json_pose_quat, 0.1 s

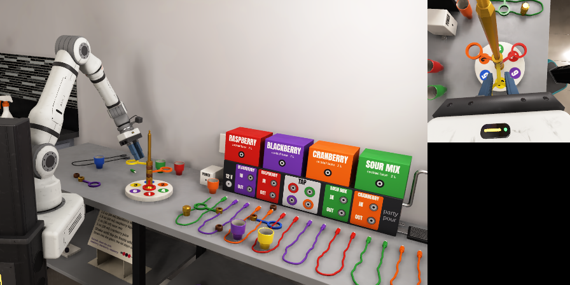R 464 -272 1021, -18 -45 -87, -92 38 -1, 26. Base. Camera -1110 -522 1518, 97 -5 -26, -4 -100 5
{"arm": {"position": [0.464, -0.272, 1.021], "rotation": [0.209, 0.537, -0.805, 0.143], "gripper": 0.026}, "base": [0.000, 0.000, 0.000]}

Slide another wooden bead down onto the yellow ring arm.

{"arm": {"position": [0.482, -0.227, 1.032], "rotation": [0.230, 0.529, -0.802, 0.157], "gripper": 0.050}}
